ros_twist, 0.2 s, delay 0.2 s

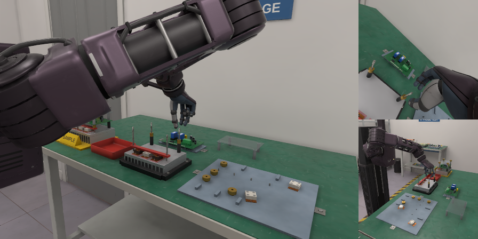R 519 -79 138, 0 0 -100, 100 1 0, 26, tips 12 20 105, 20 59 105, 5 59 105, -9 34 56, -18 34 49. Base. Camera -59 -476 324, 80 55 -24, 57 -82 2

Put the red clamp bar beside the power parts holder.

twist: {linear: {x: 0.000, y: 0.000, z: 0.000}, angular: {x: 0.00, y: 0.00, z: 0.00}}
gripper: {position: 0.031}
thumb: {thumb_x: -0.001, thumb_y: -0.015, thumb_z: 0.005}
index: {index_x: 0.000, index_y: 0.021, index_z: 0.005}
middle: {middle_x: 0.000, middle_y: 0.010, middle_z: 0.005}
ring: {ring_x: 0.000, ring_y: -0.004, ring_z: 0.009}
little: {little_x: 0.002, little_y: -0.005, little_z: 0.009}
cmd_vel: {linear: {x: 0.000, y: 0.000}, angular: {z: 0.00}}
